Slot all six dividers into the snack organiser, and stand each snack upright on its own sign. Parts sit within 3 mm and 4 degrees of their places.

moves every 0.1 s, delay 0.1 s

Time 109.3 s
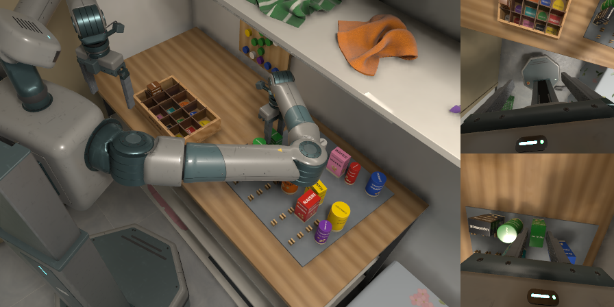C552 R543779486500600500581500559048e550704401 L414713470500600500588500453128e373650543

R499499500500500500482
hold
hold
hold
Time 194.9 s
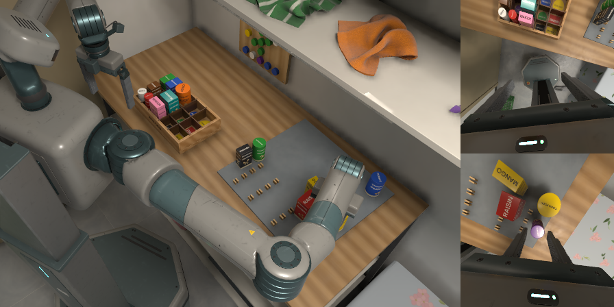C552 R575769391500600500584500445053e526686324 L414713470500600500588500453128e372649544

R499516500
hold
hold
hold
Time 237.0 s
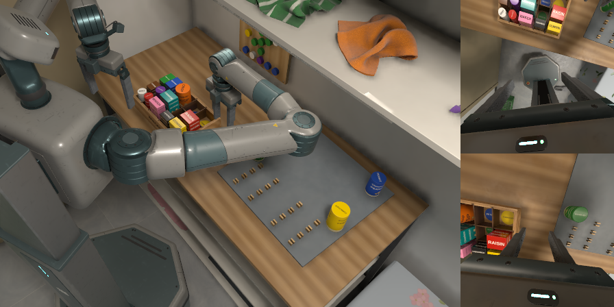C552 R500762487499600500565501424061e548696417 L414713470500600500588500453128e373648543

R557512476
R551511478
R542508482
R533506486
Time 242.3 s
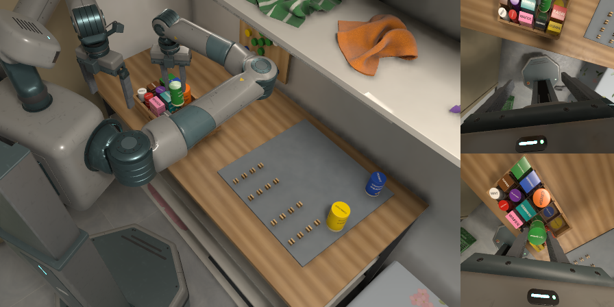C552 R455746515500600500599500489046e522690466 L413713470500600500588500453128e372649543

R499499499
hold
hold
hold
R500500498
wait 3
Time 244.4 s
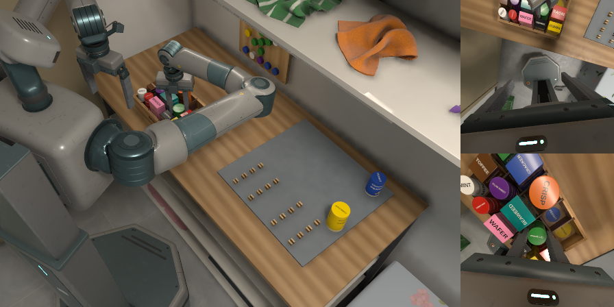C552 R455774514500600500599500490046e523706464 L414713470500600500588500453128e372649543

hold
R499500499
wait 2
R499500499500500500510
R499500499500500500505
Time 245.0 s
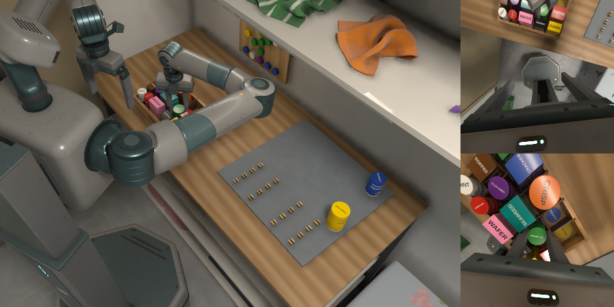C552 R455775515500600500599500490046e523707464 L413713470500600500588500453128e372649543

hold
hold
R500492499
R500480499
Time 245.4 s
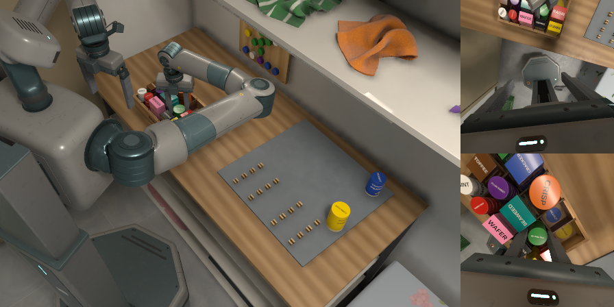C552 R455775515500600500599500490051e523707464 L413713470500600500588500453128e372649543

R500468500
R499460500
R501460498
R506465494
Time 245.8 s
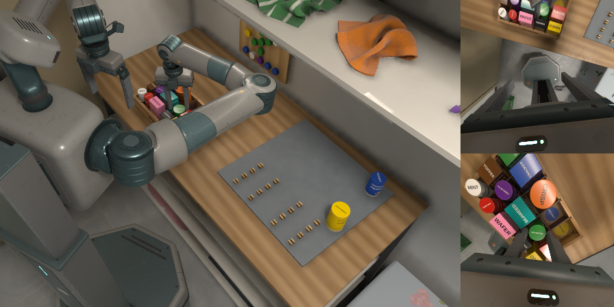C552 R455769515500600500599500490051e523703464 L414713470500600500588500453128e372649543

R518475486
R533486477
R545495468500499500512e535495455
R553499463e539496445
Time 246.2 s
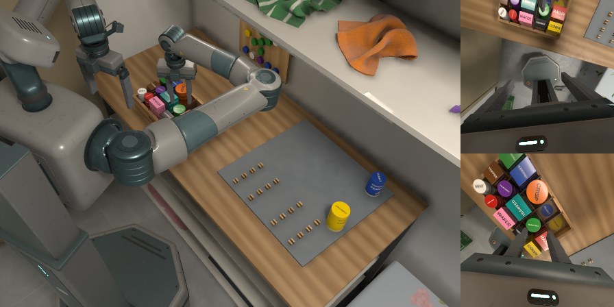C552 R460758511500600500599500490051e527697460 L413713470500600500588500453128e372649543

R556501460
R557501459499499500500
R557500460
R557500460499499500500
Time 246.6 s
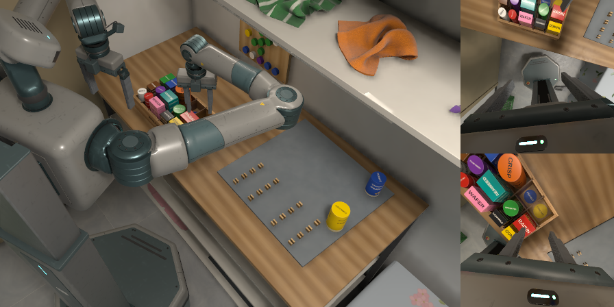C552 R476758500500600501600500491063e540696440 L414713470500600500588500453128e372649543

R557501460
R557501459500499500500
R557501460e515496430
R556500460500499499500e511493432
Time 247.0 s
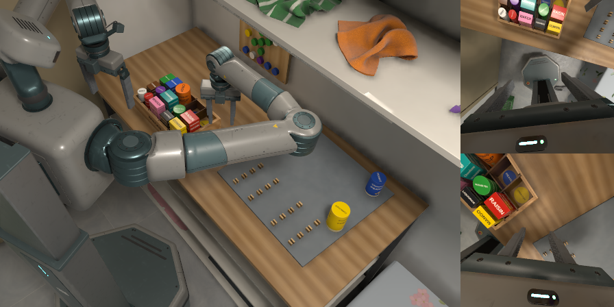C552 R498758485499600500600501492063e548696416 L414713470500600500588500453128e372649543

R556500460500499499500
R556500460
R557500460499499499500
R557500460499499499500
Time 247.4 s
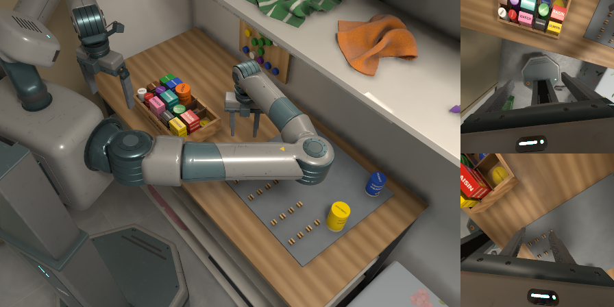C552 R517759471500600501600500493063e551694393 L414713470500600500588500453128e372649543

R557501460
R557501460500499500500
R557500460
R557500460500498500500
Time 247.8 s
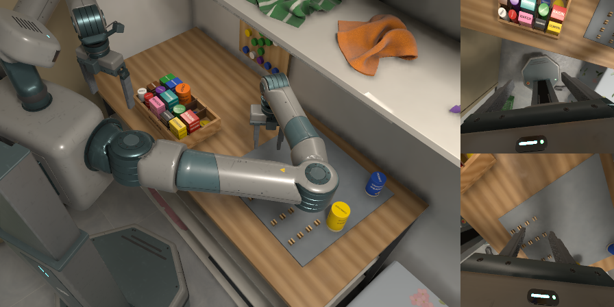C552 R534759459500600500600500494063e549693374 L414713470500600500588500453128e372649543

R557500460
R557500460
R557500460500499499500
R556500460
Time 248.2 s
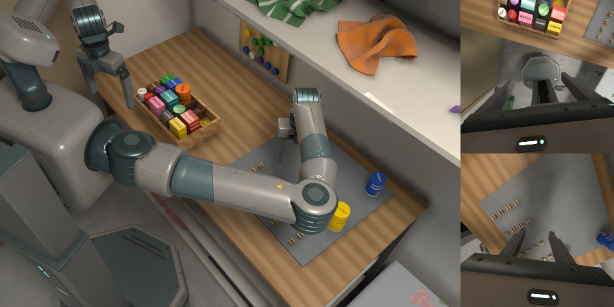C552 R556760444499600500600501496063e546691360 L414713470500600500588500453128e372649543

R556500460500499499500
R557500460
R557500460500499499500
R557500460
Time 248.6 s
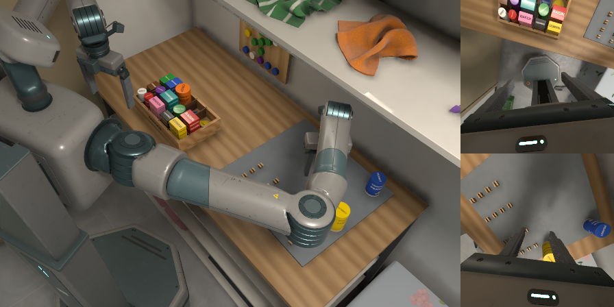C552 R573760432499600500600501497063e543689352 L414713470500600500588500453128e372649543

R556500460500499499500
R556500460
R556502461500499498500
R556505462
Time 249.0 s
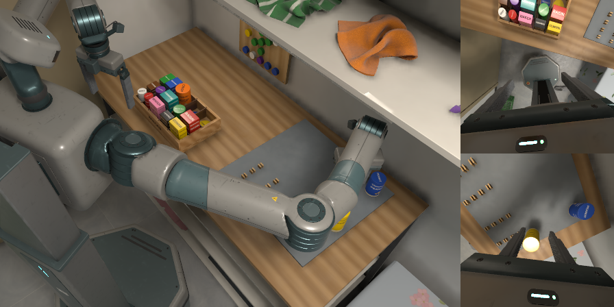C552 R595761417499600501600502498063e542689350 L414713470500600500588500453128e372649543

R551510465499498499500
R545515469
R536516475
R528515480
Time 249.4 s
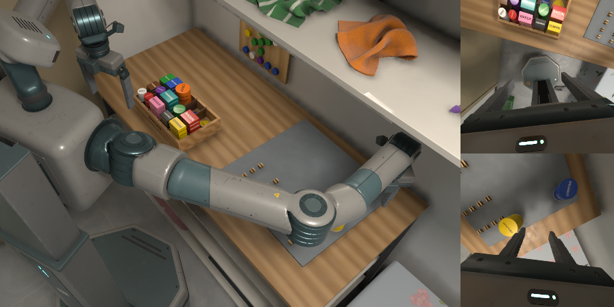C552 R613764404499600501600501500063e544690354 L414713470500600500588500453128e372649543

R518510487
hold
hold
Re500497502
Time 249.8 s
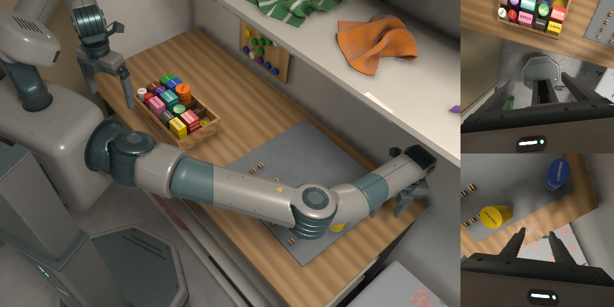C552 R620768399499600500600501500063e546692359 L414713470500600500588500453128e372649543

R499499500500500499500
hold
hold
B500499501
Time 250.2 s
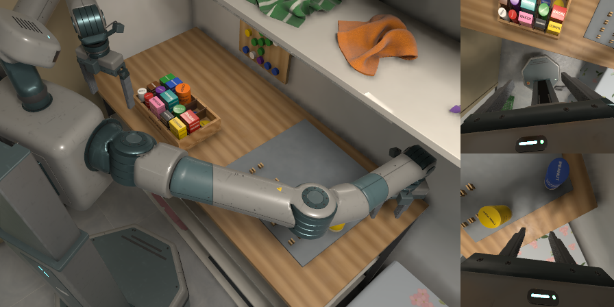C552 R621768399500600500600500500063e546692359 L414713470500600500588500453128e372649543

B498495511
B496488528
B493480545
R499499499 B492475554
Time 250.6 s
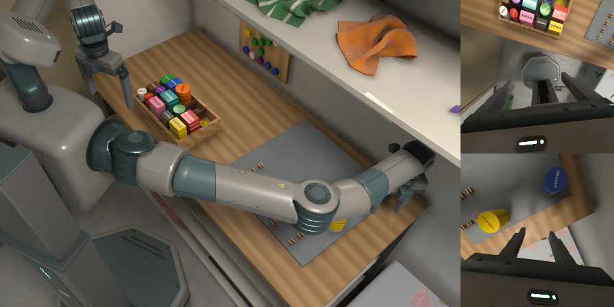C552 R622768403500600500600500502063e549692363 L413713469500600500589500455128e369649541

B492475553
B494480543
B496489526
hold
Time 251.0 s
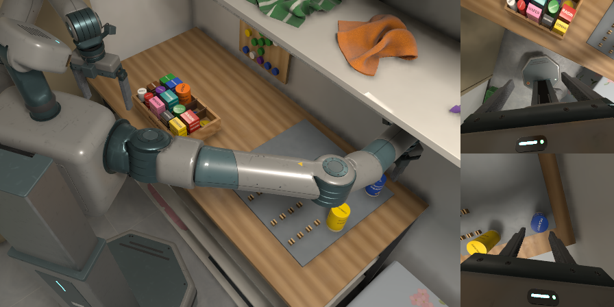C552 R628769433500600500598500518063e561692381 L411713465500600500595500470128e357649530

hold
hold
hold
hold
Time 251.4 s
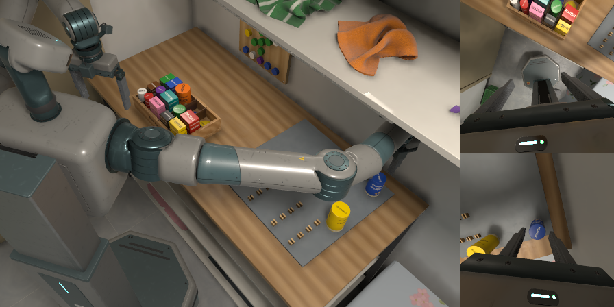C552 R627768437500600500598500520063e561692383 L410713466500600500596500472128e354649529

hold
hold
hold
R498507498
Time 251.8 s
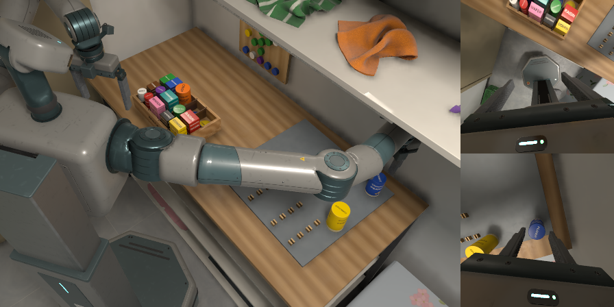C552 R627769437500600500598500520063e561692383 L410713465500600500596500472128e355649529

R498517497
R498524497
R499523499
R499515499
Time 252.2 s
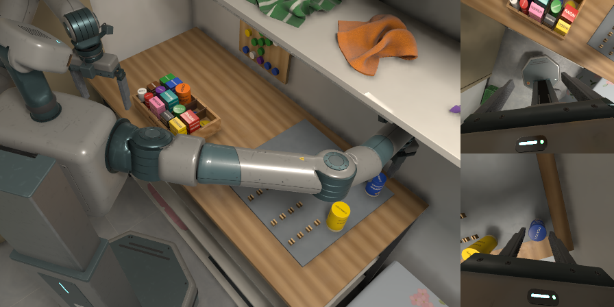C552 R627773436500600500598500520063e561693383 L410713465500600500596500472128e355649529

hold
hold
hold
R498498499500500499482
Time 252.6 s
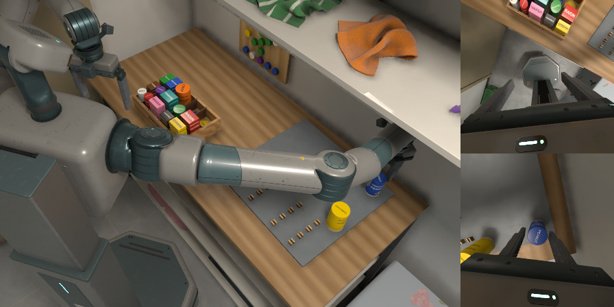C552 R627777436500600500598500520063e561694384 L410713465500600500596500472128e355649529

hold
hold
hold
R498497500
R492487503500500500497
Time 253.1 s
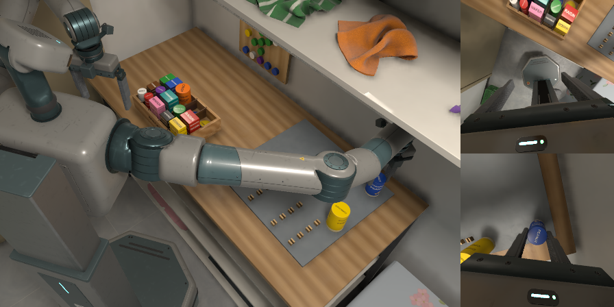C552 R627777436501600500598500520048e561694383 L410713465500600500596500472128e355649529

R483476508500500500497
R468470517500500500497
R453472524500501500497
R443478530
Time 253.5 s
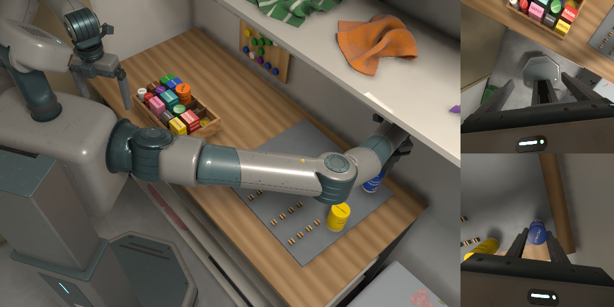C552 R623772439500600500598500520048e561692380 L410713465500600500596500472128e355649529

R438484531
R437487532
R436489533
R436490533
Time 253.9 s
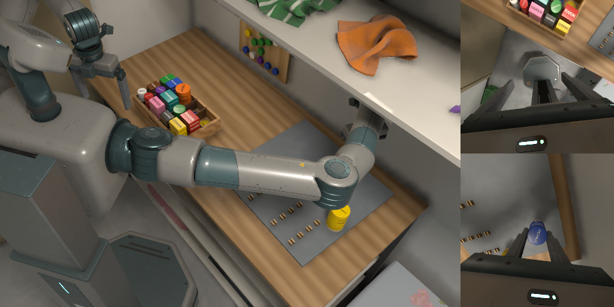C552 R604766449501600500598499519048e560690376 L410713465500600500596500472128e355649529

R436490533
R436490533
R436490533501501501500
R436489533
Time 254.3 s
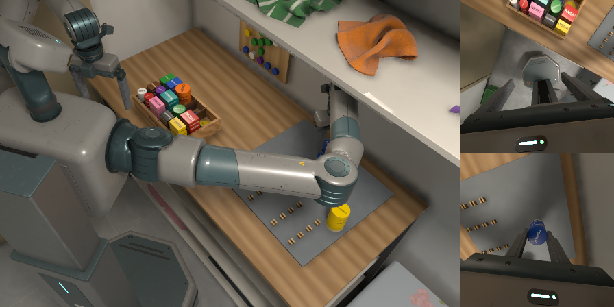C552 R583763461501600499598499519048e561691379 L410713465500600500596500472128e355649529

R436489533e504503530
R436489533e502505535
R437489533e502504539
R436490533
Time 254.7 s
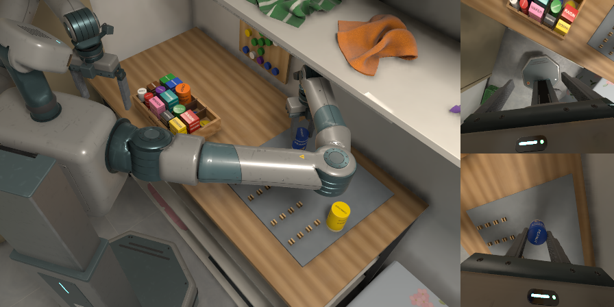C552 R562760473501600500598499518048e562692387 L410713465500600500596500472128e355649529

R437490533500501501500
R437489533
R437489533
R436489532
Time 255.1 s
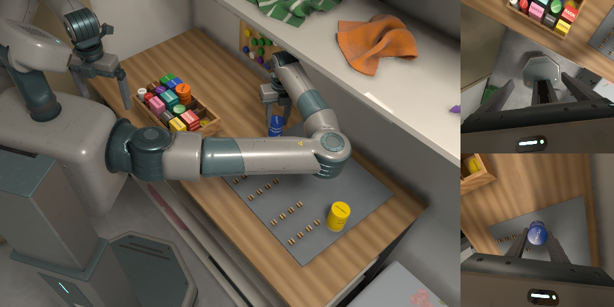C552 R541757484500600500598500518048e562694402 L410713465500600500596500472128e355649529

R436490532
R436490532500500500500
R437489533e483502561
R437489533e478500564
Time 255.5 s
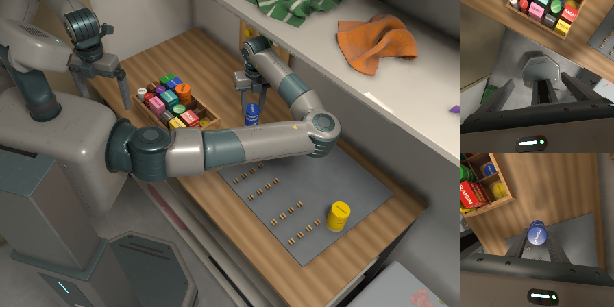C552 R520754496500600500598500517048e559697421 L410713465500600500596500472128e355649529

R437489532500501500500e475498563
R436490532
R436490532
R437490533
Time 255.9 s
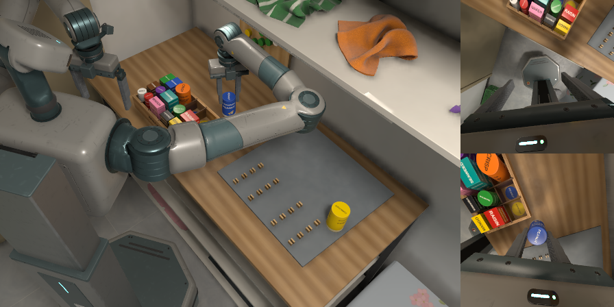C552 R500751507501600500599499517048e552696442 L410713465500600500596500472128e355649529

R438490532
R443490529e463493550
R450491525e469483540
R460493520e475482530
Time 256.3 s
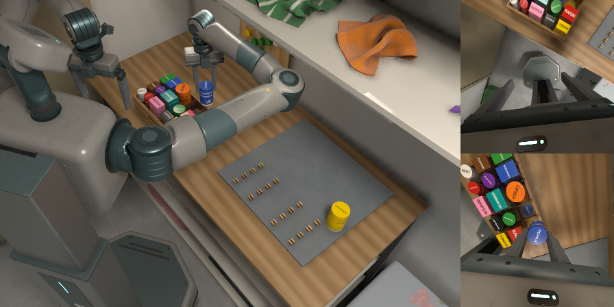C552 R479748519501600499599500516048e540696462 L410713465500600500596500472128e355649529

R470495514
R481496508
hold
R497498501
